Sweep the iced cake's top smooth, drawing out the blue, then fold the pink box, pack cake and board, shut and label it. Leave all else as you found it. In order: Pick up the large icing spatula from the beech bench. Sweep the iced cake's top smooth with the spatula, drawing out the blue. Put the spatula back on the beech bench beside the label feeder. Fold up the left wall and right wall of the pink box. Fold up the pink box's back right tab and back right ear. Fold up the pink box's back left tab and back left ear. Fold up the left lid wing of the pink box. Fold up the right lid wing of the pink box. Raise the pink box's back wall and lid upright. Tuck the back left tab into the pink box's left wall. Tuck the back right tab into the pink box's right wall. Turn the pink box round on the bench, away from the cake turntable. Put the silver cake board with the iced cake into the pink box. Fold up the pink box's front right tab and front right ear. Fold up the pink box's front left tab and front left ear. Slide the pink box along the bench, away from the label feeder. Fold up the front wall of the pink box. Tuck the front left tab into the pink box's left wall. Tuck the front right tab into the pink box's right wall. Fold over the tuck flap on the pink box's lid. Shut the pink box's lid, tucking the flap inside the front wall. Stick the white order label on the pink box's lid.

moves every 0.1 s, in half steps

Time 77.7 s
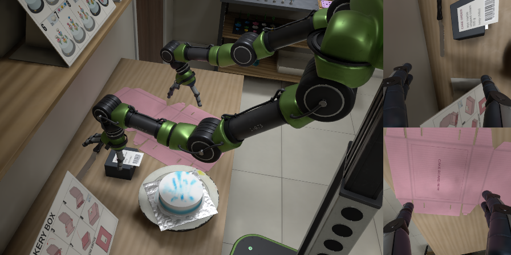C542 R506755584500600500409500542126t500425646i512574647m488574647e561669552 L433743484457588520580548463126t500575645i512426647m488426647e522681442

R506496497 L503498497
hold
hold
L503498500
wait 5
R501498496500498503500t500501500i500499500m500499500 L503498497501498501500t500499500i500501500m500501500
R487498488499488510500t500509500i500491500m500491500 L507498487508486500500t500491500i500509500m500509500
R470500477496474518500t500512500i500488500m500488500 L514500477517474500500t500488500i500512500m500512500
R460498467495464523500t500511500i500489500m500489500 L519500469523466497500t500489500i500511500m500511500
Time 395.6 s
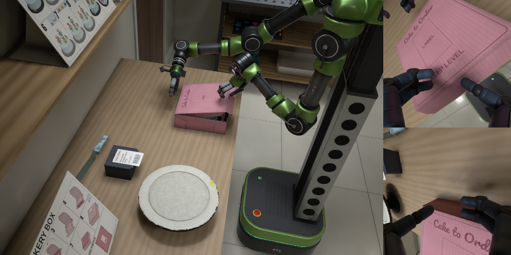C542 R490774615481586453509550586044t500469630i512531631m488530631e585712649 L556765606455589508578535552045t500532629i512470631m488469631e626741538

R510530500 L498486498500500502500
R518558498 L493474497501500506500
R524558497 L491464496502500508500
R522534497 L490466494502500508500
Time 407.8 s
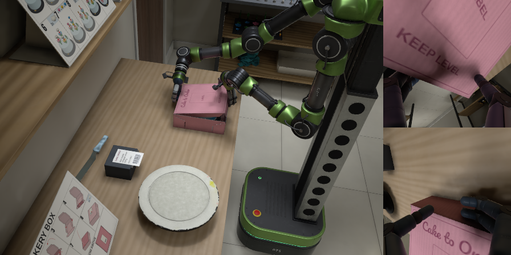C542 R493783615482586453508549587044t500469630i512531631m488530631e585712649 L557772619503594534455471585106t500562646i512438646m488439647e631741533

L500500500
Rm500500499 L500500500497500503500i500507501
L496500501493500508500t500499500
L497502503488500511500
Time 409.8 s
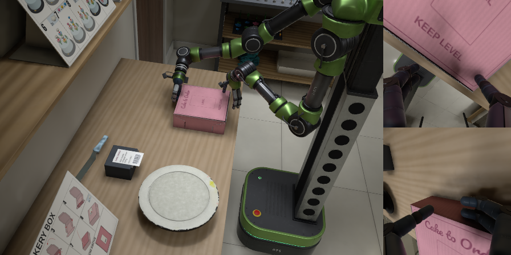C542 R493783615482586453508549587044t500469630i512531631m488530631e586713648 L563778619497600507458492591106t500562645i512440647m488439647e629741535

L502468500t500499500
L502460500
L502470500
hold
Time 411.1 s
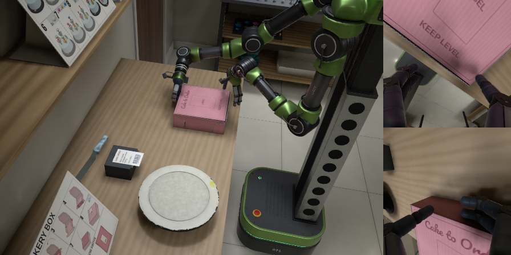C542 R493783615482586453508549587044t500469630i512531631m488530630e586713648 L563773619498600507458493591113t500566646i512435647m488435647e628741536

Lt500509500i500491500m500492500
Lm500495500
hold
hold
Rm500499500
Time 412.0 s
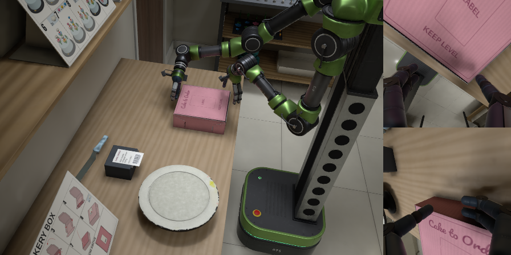C542 R492779615482586453509549586053t500465634i512535635m488535636e585712649 L562769617496600506459493591108t500563646i512438647m488438647e627741537

R496410521496502501500 L414494453482514529500t500489500i500510500m500511500
R514400534490502500500m500505507 L396502447477518534500t500489500i500511500m500511500
R533404548485504499500t500496503i500502502m500501502 L391504442475520534500t500488500i500512500m500512500
R552412560484506500500 L392502438473520535500t500489500i500511500m500512500
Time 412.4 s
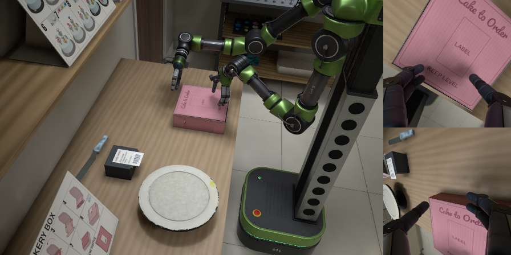C542 R494763621481583448510554584071t500456645i512544646m488544646e590717651 L544769608478597494470498595082t500550646i512451647m488451647e624741539

R568428567482506500500m500501500 L394500435470520533500t500489500i500511500m500512500
R581444570480506500500 L397496432470520533500t500488500i500512500m500512500
R590454572479506498500 L399494430470520531500t500488500i500512500m500512500
R592462574479506498500 L401492430470520529500t500488500i500512500m500512500
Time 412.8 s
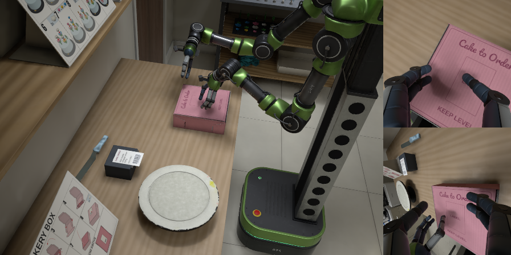C542 R506753633478577441514563577074t500454645i512544646m488545646e603725655 L526768596459590482480510597055t500536646i512464647m488465647e621740541

R592464574481506498500 L402490427468520530500t500488500i500512500m500512500
R592466572481504498500 L406488426465520528500t500488500i500512500m500512500
R578470559484504500500 L410486424465522526500t500487500i500513500m500512500
R551482536 L412484425464522524500t500496499i500503499m500503499
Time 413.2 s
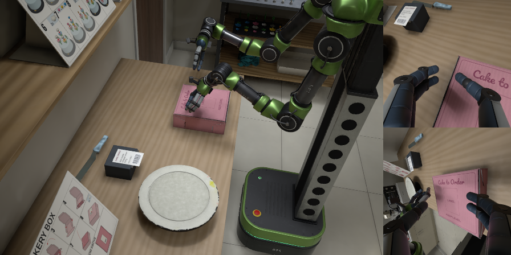C542 R520748644476571434516570570074t500454645i512544646m488545646e614731659 L509766584444578472489527596027t500522646i512478647m488479647e617740542

R524492515 L415484422464522522500t500490497i500508498m500508498
L417484422463522520500t500499500i500502500m500501500
L421482421463522520500t500491498i500508499m500507499
L426482422463522518500t500500501i500501501m500501501
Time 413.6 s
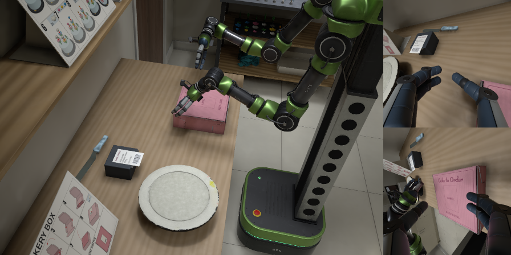C542 R522747646476570433516571569074t500454645i512544646m488545646e616732659 L495763571431563465497546589017t500516644i512483646m488483646e612739542

L429480421461524517500t500496499i500503499m500503499
L432480423460524515500t500503502i500499501m500499501
L436482422460524513500t500502501
L438482422461524511500t500503501
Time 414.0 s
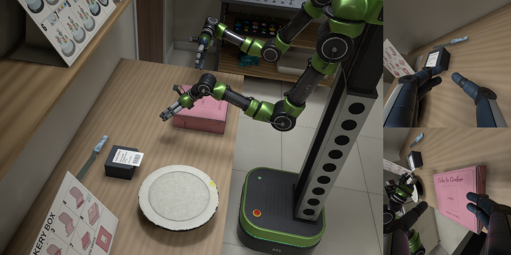C542 R522747646477570433516571569074t500454645i512544646m488545646e616732659 L483760558421549462504565576018t500517645i512482647m488483647e608738541

L442482421461524511500
L444484422461524509500
L450486423461524507500
L452486422460524505500
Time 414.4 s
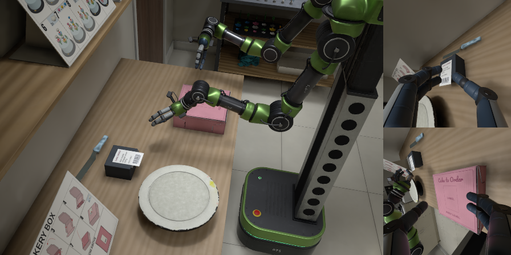C542 R522747646477570433516571569074t500454645i512544646m488545646e616732659 L473757545414537465510581558019t500519645i512482647m488482647e604737539

L456488422460524503500
L461492423459524501500
L464492422459524499500
L466494421461526498500
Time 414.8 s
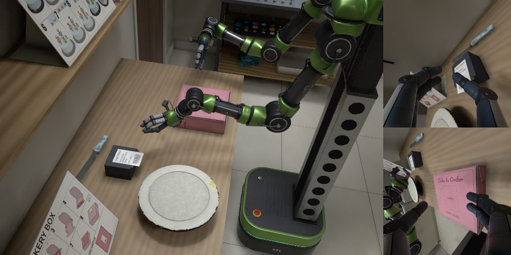C542 R522747646477570433516571569074t500454645i512544646m488545646e616732659 L466756532409529470517592536019t500519645i512482647m488482647e600736537

L470496421460526496500
L475500422460526494500
L479502423462526494500
L483504422461526492500
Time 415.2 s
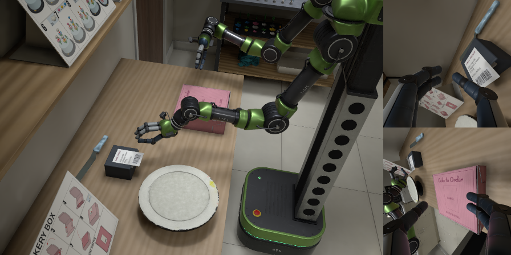C542 R522747645477570433516571569074t500454645i512544646m488545646e616732659 L461756519406525478523597511019t500519645i512482647m488482647e596735533

L488504435468520493500
L493502459480512494500
hold
hold
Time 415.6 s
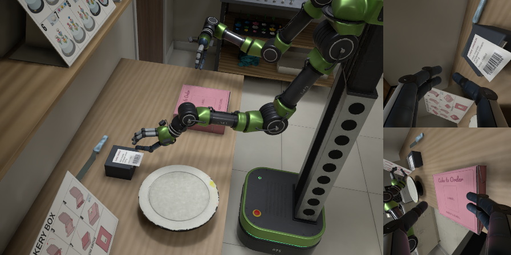C542 R522747645477570433516571569074t500454645i512544646m488545646e616732659 L460757512405526482527596498019t500519645i512482647m488482647e594734531

hold
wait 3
L502496502
hold
hold
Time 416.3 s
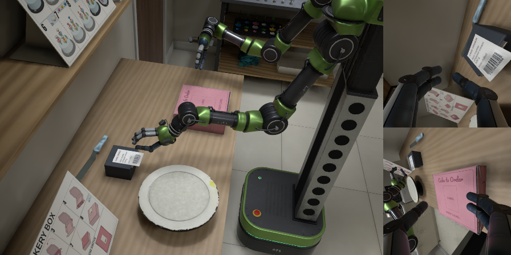C542 R522747645477570433516571569074t500454645i512544646m488545646e616732659 L460757512405526482527596498019t500519645i512482647m488482647e594734531

hold
B500499501
B496491506
B491477515
B486464524
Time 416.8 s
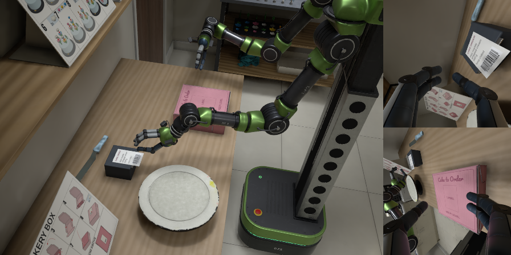C542 R522748645478571433515570569074t500454645i512544646m488545646e617732662 L463758511406527480527596499019t500519645i512482647m488482647e598734533

L510488510 B483458529
B484459528
B488468521
B493484511
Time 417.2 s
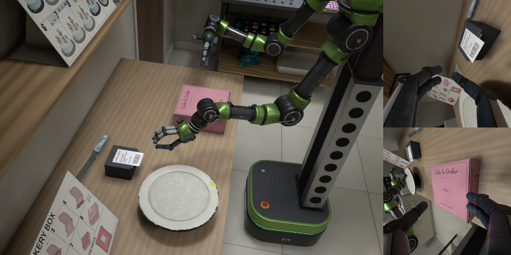C542 R530747652483570430509571569074t500454645i512544646m488545646e621732674 L481755513407526473527596500019t500519645i512482647m488482647e612734544

hold
hold
hold
hold
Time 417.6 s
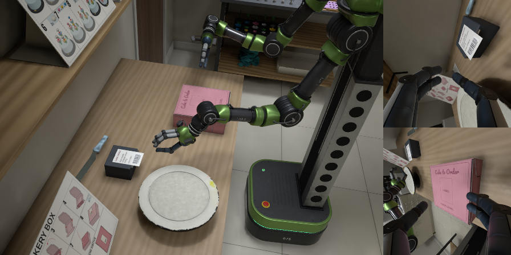C542 R528748649484571431509571570074t500454645i512544646m488545646e620732674 L480758510408527472527596502019t500519645i512482647m488482647e612734544

hold
hold
hold
hold
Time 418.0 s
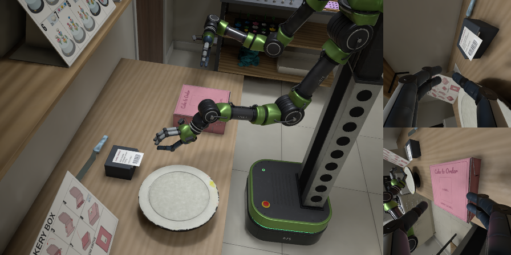C542 R529747651484570431509571570074t500454645i512544646m488545646e621732674 L481756512408526472527596501019t500519645i512482647m488482647e612734544

hold
hold
hold
hold
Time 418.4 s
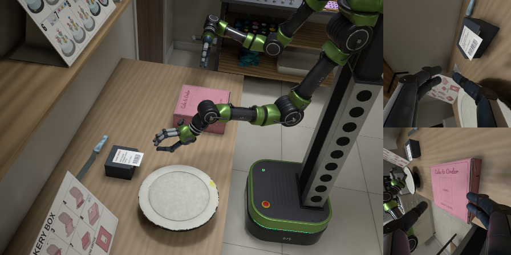C542 R528747650484570431509571570074t500454645i512544646m488545646e621732674 L481757511408526472527596501019t500519645i512482647m488482647e612734544

hold
E512496
E536489
E563481
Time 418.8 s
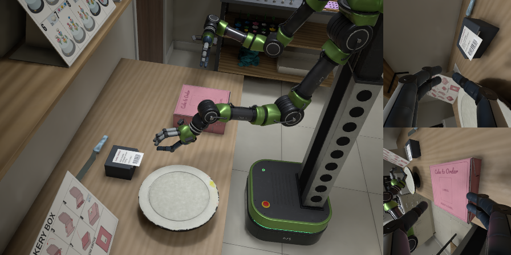C542 R529747651484570431509571570074t500454645i512544646m488545646e621732674 L481756512408526472527596501019t500519645i512482647m488482647e612734544

E575477
E564481
hold
hold
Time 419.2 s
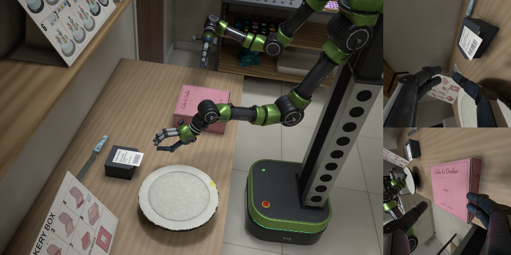C542 R529747651484570431509571570074t500454645i512544646m488545646e621732674 L481756512408526472527596501019t500519645i512482647m488482647e612734544

hold
hold
hold
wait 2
L495528503501500504500
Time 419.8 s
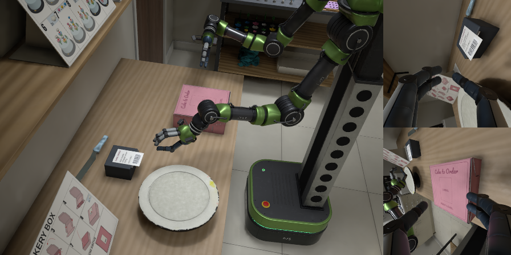C542 R529747651484570431509571570074t500454645i512544646m488545646e621732674 L481756512408526472527596501019t500519645i512482647m488482647e612734544

L490556508502500509500
L483580510501500513500
L481586510501500513500
L479586509503500513500
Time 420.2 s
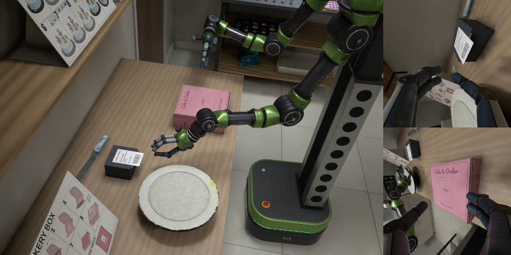C542 R529747651484570431509571570074t500454645i512544646m488545646e621732674 L478768513406521472522598502019t500519645i512482647m488482647e612733544

L473582510503500513500
L458570511503500515500
L446554512501500513500
L444532511502500509500
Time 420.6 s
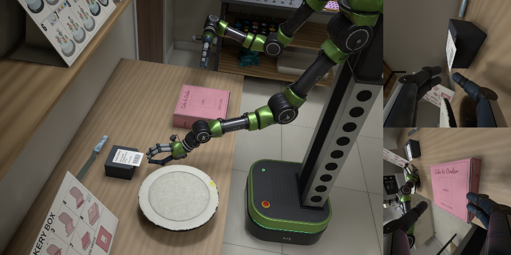C542 R529747651484570431509571570074t500454645i512544646m488545646e621732674 L471780514405514472513599503019t500519645i512482647m488482647e604730543

L450516511
L461506509
L471500508
L483498504
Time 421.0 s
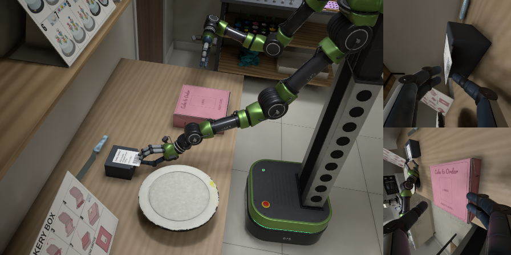C542 R529748651484570431509571570074t500454645i512544646m488545646e621732674 L463783516405512472511599504019t500519645i512482647m488482647e593723543

hold
hold
Lt500496500i500505500m500505500
Lt500495500i500506500
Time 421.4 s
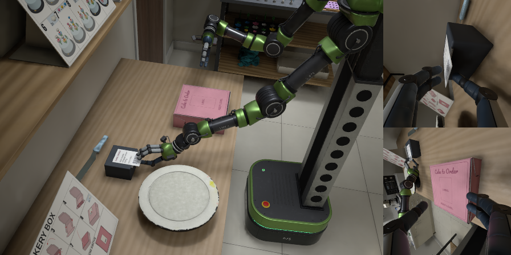C542 R529747651484570431509571570074t500454645i512544646m488545646e621732674 L462783516405512472512599504018t500518645i512483647m488483647e591722543

Lt500495500m500506500
Lt500495500i500506500m500506500
Lt500495500i500506500m500506500
Lt500495500i500506500m500506500
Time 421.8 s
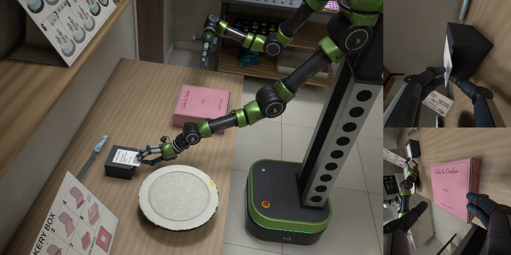C542 R529747651484570431509571570074t500454645i512544646m488545646e621732674 L462783516405512472512599504005t500512645i512490647m488490647e591722542

Lt500495500i500506500m500506500
Lt500495500
Lt500497498i500503498m500503498
Lt500492495i500506496m500506496
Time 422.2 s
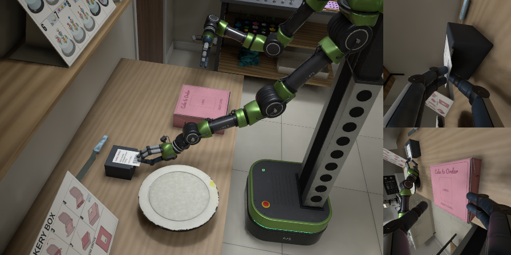C542 R529747651484570431509571570074t500454645i512544646m488545646e621732674 L462783516405512472512599504000t500508646i512494648m488494648e591722543

Lt500488493i500510494m500510494
hold
Li500509496m500509496
L506492501
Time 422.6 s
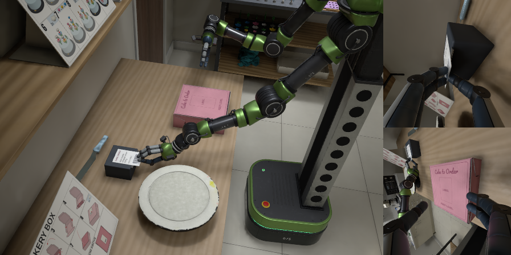C542 R529748651484570431509571570074t500454645i512544646m488545646e621732674 L462782516405512472512599504000t500507644i512494646m488494646e591721542

L506484501499500496500
L506476499498500493500
L508466500498500489500
L515454499497500487500
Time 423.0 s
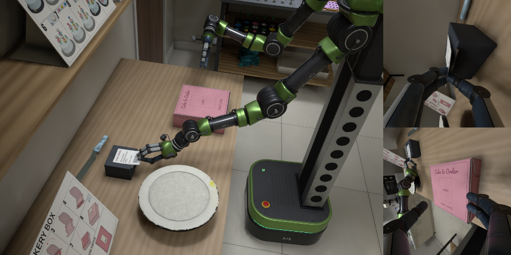C542 R529748651484570431509571570074t500454645i512544646m488545646e621732674 L462780516405515472515599503000t500507644i512495646m488494646e593723543

L517438498497500485500
L523424497498500483500
L530412495498500483500
L539404493498500483500
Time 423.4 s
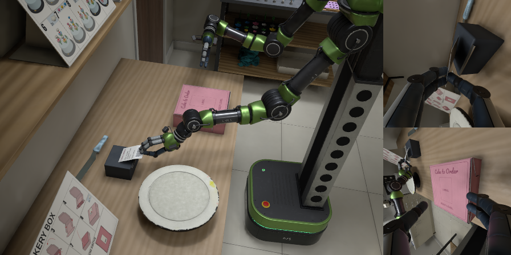C542 R529747651484570431509571570074t500454645i512544646m488545646e621732674 L466769515407524472525597502000t500507644i512495646m488494646e599727544

L543402492495500485500
L541418493496500489500
L534438494
L521464497
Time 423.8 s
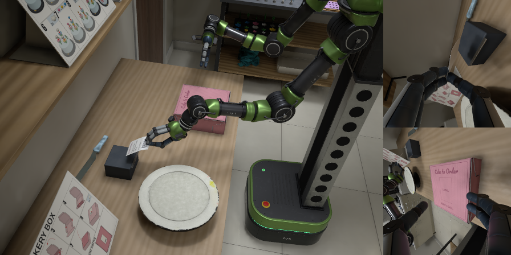C542 R529747651484570431509571570074t500454645i512544646m488545646e621732674 L472755514409530472532595500000t500507644i512495646m488494646e603729544

hold
hold
hold
hold
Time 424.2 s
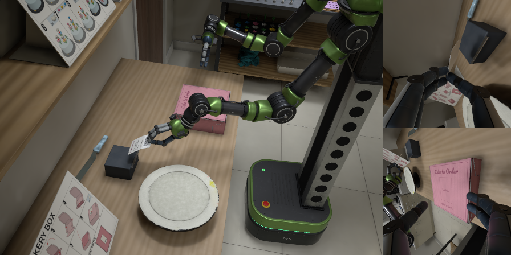C542 R529748651484570431509571570074t500454645i512544646m488545646e621732674 L473753514409531472532595500000t500507644i512495646m488494646e604730544

R496522483 L528496538
R488544464 L554496577
R483564451 L575496606
R481564450 L580496614
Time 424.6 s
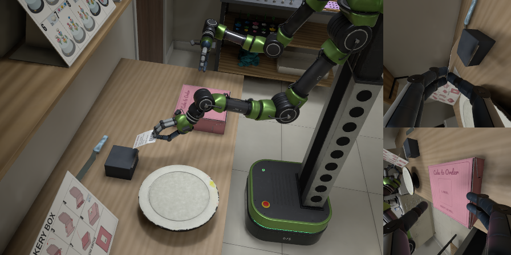C542 R527753646484570431509571570074t500454645i512544646m488545646e620732672 L480753524409531472532595500000t500507644i512495646m488494646e610733548

R488546464 L581496616
R494524480 L581496616
L581496616t500491496m500510496
L581496616
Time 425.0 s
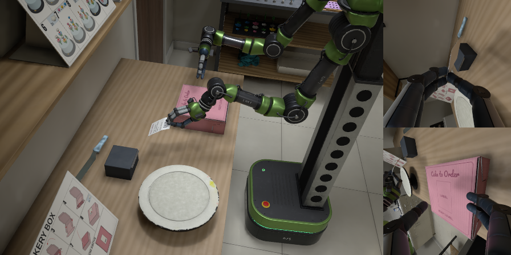C542 R525759641484570431509571570074t500454645i512544646m488545646e619732671 L493752543409530472532595500000t500507644i512495646m488494646e623737553

L581498616
L582500614
L584504613
L587508611500502500500
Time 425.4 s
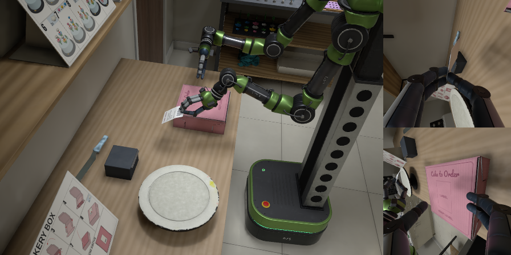C542 R525760641484570431509571570074t500454645i512544646m488545646e620732671 L507752563409531471532595500000t500507644i512495646m488494646e633740556

L587510609
L589514610
L589514610
L589514610
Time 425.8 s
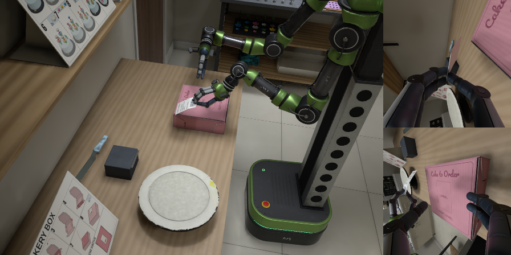C542 R525759641484570431509571570074t500454645i512544646m488545646e620732671 L521754582409530472532595500000t500507644i512495646m488494646e640740556

L587516609
L582518612
L569524615
L555526614
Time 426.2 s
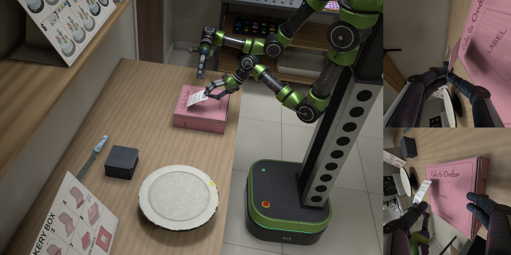C542 R525759641484570431509571570074t500454645i512544646m488545646e619732671 L535758601409530472532595499000t500507644i512495646m488494646e641740558

L533520584
L518510545
hold
hold
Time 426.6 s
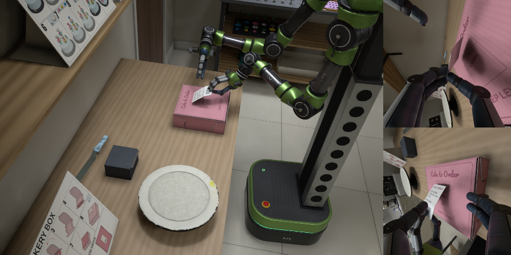C542 R525760642484570431509571570074t500454645i512544646m488545646e619732671 L539760612409530472532595499000t500507644i512495646m488494646e639740562

hold
hold
hold
hold
hold
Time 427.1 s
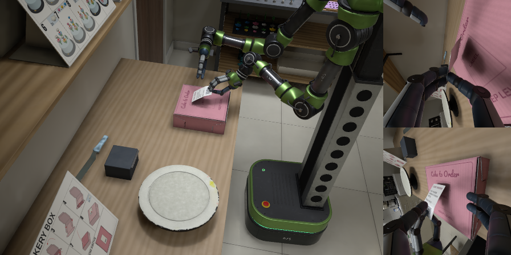C542 R525759642484570431509571570074t500454645i512544646m488545646e619732671 L539760611409531472532595500000t500507644i512495646m488494646e639740562

hold
L500500498
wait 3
L498510501493500502500
L495518503487500503500
L495526505487500503500
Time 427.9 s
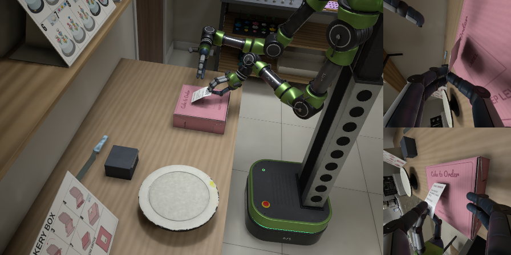C542 R525759642484570431509571570074t500454645i512544646m488545646e619732671 L538762612409529471531595497000t500507644i512495646m488494646e639740562

R499500494 L497524503492500500500
R494502466493500496500 L504522499496500491500
R485508433485500492500 L509520498496500481500
R480512403485500492500 L511518496496498474500
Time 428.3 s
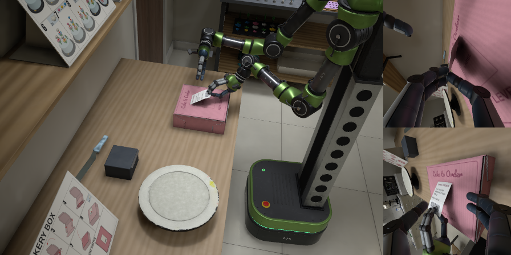C542 R524760637485568428510573567074t500454645i512545646m488545646e618731670 L538766612410531470535593493000t500507644i512495646m488495646e637739564

R479516388 L511518496494498472500
R482518387 L511518496495498470500
R484520393 L511518496495498470500
R489520417 L509516496495498470500
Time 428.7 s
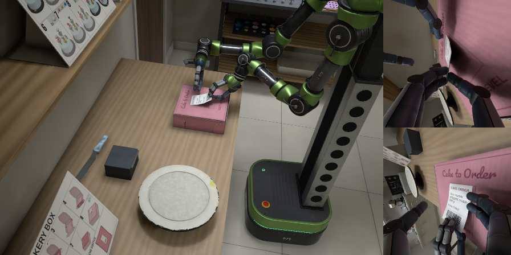C542 R520763619487566426512575565074t500454645i512545646m488545646e615730664 L540770612416545468550586490000t500507644i512495646m488495646e634739567

R491522442 L507512498494498472500
R495524468 L506508499496498481500
R500526484
R501524494
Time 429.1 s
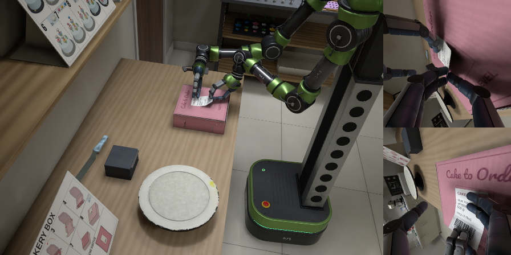C542 R519767611487566426512575565074t500454645i512545646m488545646e614729662 L541772612423554466560579489000t500507644i512495646m488495646e631738569

R502520499 L502500499
hold
Lt500493497i500507497m500508496
Lt500498499i500502499m500503499
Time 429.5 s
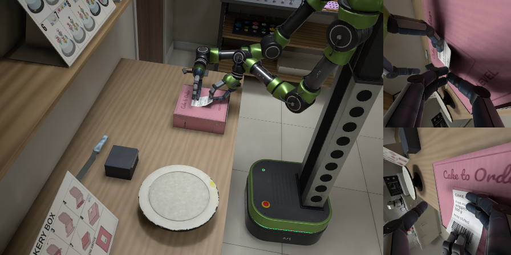C542 R519770611486566426512575565072t500454645i512543646m488543646e613729662 L541772612423554466561579489000t500507644i512495646m488495646e631738569

Ri500502501 Lt500501500i500499500m500499500
Ri500503501m500503500 Lt500502500i500498500m500498500
Lt500503500i500496500m500496500
Lt500504500i500495500m500495500
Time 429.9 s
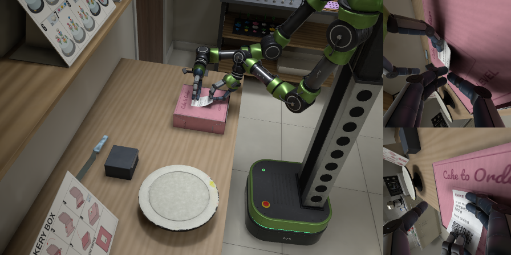C542 R519770611486566426512575565072t500454645i512543647m488544646e613729662 L541772612423554466561579489000t500509644i512493646m488493646e631738569

Ri500504500 Lt500507500i500493500m500493500
Rm500503500 Lt500508501
Rm500503501 Lt500508501
Ri500505500 Lt500506501
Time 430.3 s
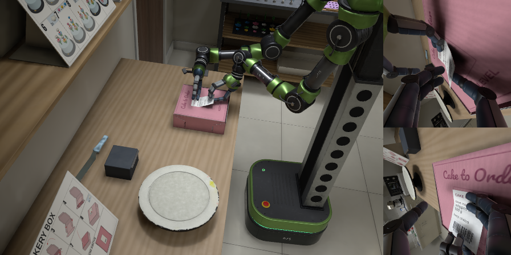C542 R519770611486566426512575565073t500454645i512543647m488544646e613729662 L541772612423554466561579489013t500517645i512486646m488487646e631738569

Lt500504501
Ri500505500m500503500 L502498499
hold
Lt500500501
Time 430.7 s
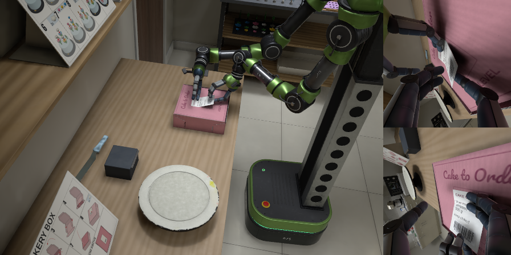C542 R519770611486566426512575565074t500454645i512544647m488545647e613729662 L541772612423554466561579489017t500520646i512486646m488486646e631738569

Ri500505500 Lt500499500
L511498496t500498500
L522498493
L537496490t500498499
